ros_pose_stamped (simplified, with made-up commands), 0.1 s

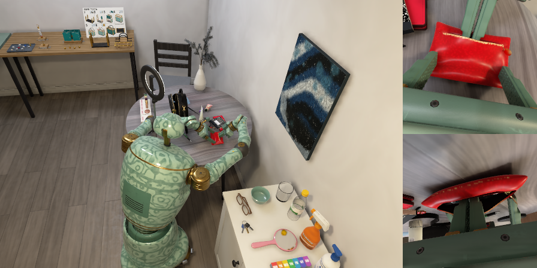R 680 -103 20, -30 59 -75, -89 -45 0, 3. L 653 -74 20, 41 -64 -65, -84 -54 0, 93. Base. Camera -612 -643 1306, 65 34 -68, 51 -86 5
right_pose: {position: {x: 0.6796, y: -0.1027, z: 0.0198}, orientation: {x: -0.798, y: 0.488, z: 0.301, w: 0.187}}
right_gripper: {position: 0.0027}
left_pose: {position: {x: 0.6530, y: -0.0745, z: 0.0197}, orientation: {x: 0.795, y: -0.437, z: 0.369, w: 0.201}}
left_gripper: {position: 0.0932}
base: {forward: 0.0000, left: 0.0000, turn_left: 0.000}

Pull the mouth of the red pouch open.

right_pose: {position: {x: 0.6774, y: -0.0983, z: 0.0247}, orientation: {x: -0.819, y: 0.482, z: 0.267, w: 0.159}}
right_gripper: {position: 0.0000}
left_pose: {position: {x: 0.6548, y: -0.0751, z: 0.0081}, orientation: {x: 0.799, y: -0.440, z: 0.362, w: 0.193}}
left_gripper: {position: 0.0949}
base: {forward: 0.0001, left: -0.0001, turn_left: 0.000}
